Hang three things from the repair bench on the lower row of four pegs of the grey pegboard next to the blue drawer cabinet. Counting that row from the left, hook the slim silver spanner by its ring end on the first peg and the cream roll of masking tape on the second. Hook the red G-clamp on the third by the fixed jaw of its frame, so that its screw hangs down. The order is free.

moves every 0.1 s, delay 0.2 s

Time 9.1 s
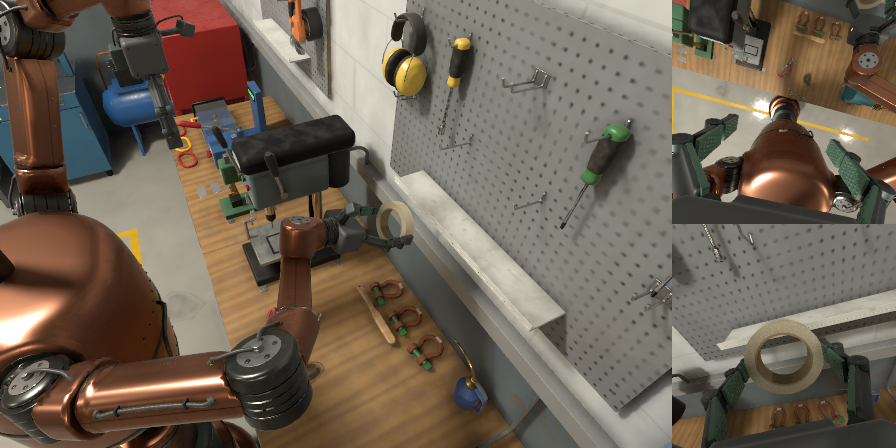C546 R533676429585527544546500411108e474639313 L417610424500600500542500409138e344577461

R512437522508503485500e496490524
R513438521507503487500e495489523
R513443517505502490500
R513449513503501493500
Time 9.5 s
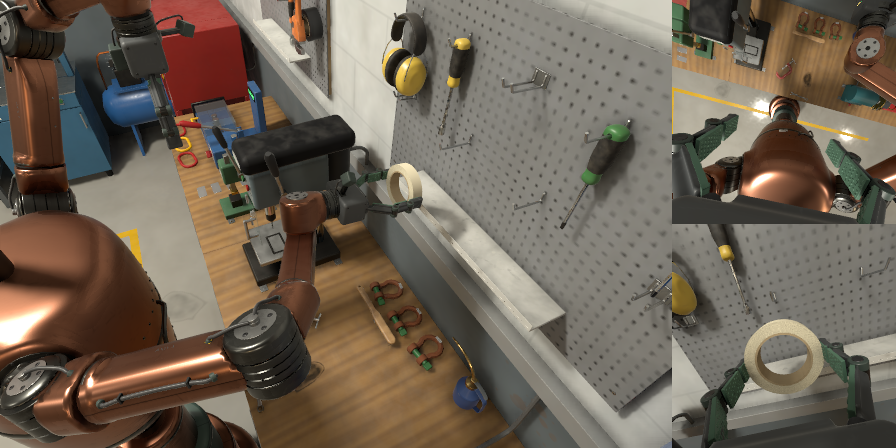C546 R538654438590507542542500409108e473635322 L417610424500600500542500409138e344577461

R510462508502500496500
R507474505
R504487501
hold
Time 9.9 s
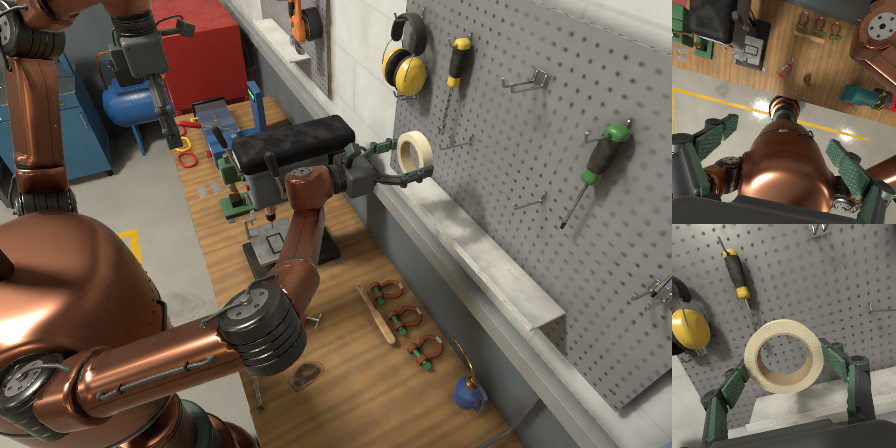C546 R542638442591500542542500409108e471632326 L417610424500600500542500409138e344577461

hold
hold
R499500500
hold
hold
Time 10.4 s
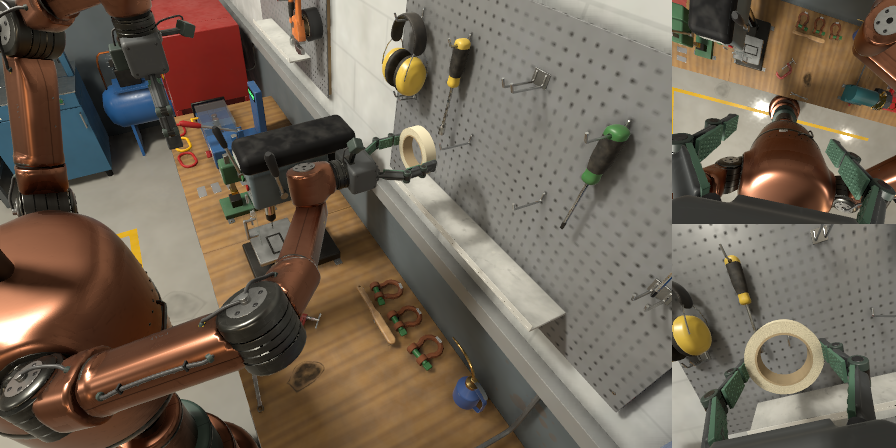C546 R542638442591500542542500409108e471632326 L417610424500600500542500409138e344577461

R504500501
R510501503
R520503507
R528505510
R534507512
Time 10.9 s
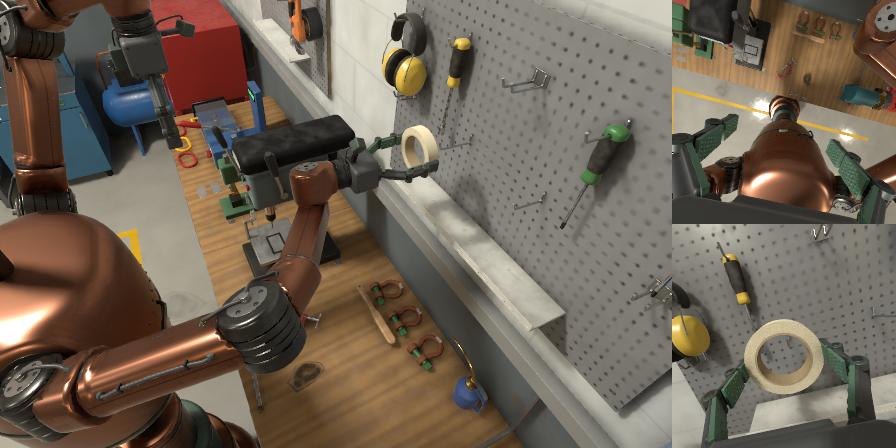C546 R546638443591500542542500409108e471633328 L417610424500600500542500409138e344577461

R537507512500501499500
R534510512
R529512510
R522515508
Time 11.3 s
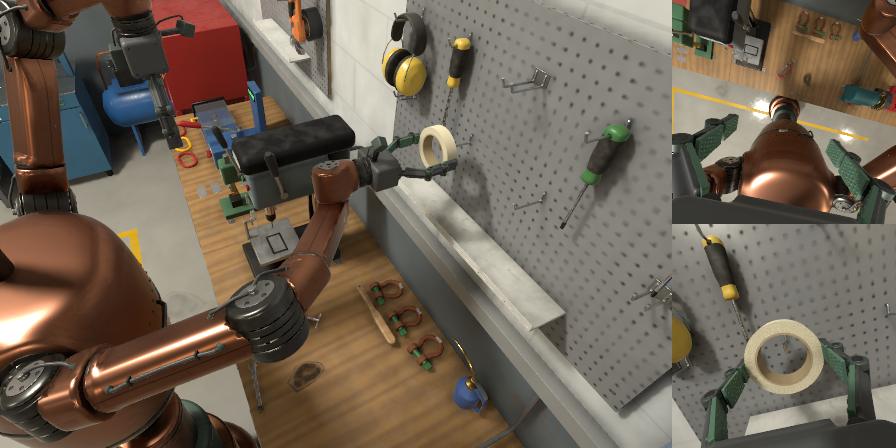C546 R558641447591500541541500409108e472638335 L417610424500600500542500409138e344577461

R516516506
R510515504
R505511502500500500530e500505505
R501507501
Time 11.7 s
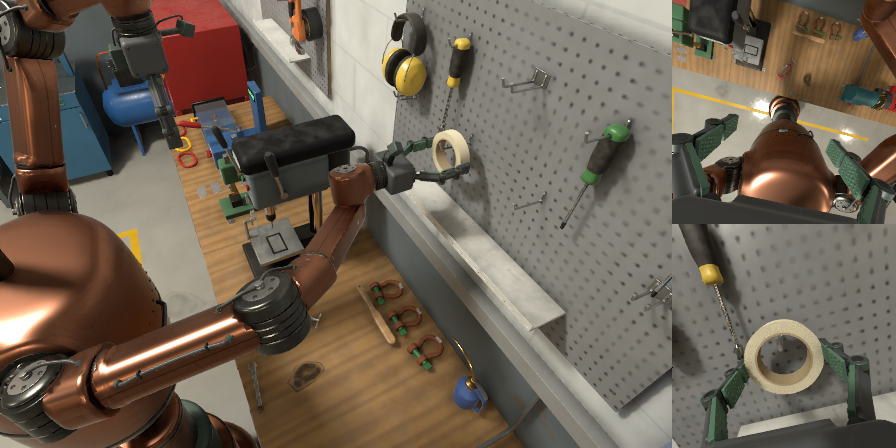C546 R565647450591500541541500409108e472644340 L417610424500600500542500409138e344577461

R499504500
R499502500
hold
hold
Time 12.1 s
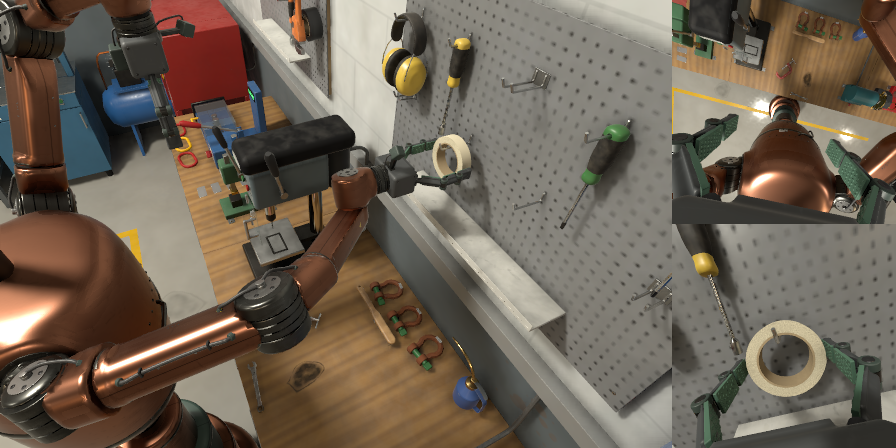C546 R565649450591500541541500409133e472645341 L417610424500600500542500409138e344576461

hold
hold
hold
hold
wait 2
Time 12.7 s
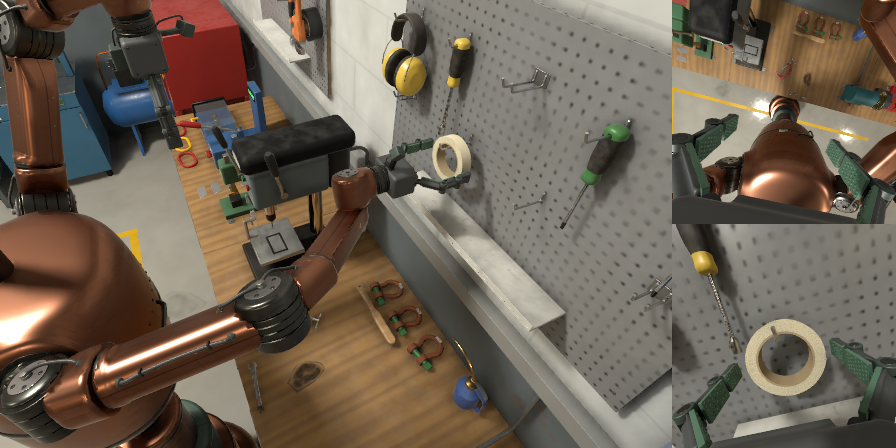C546 R566649450591500541541500409138e472645341 L417610424500600500542500409138e344577461

R495501497
R488502494
R475504488
R464508484500499500500
R455515482500496500500
R452524483500492501460
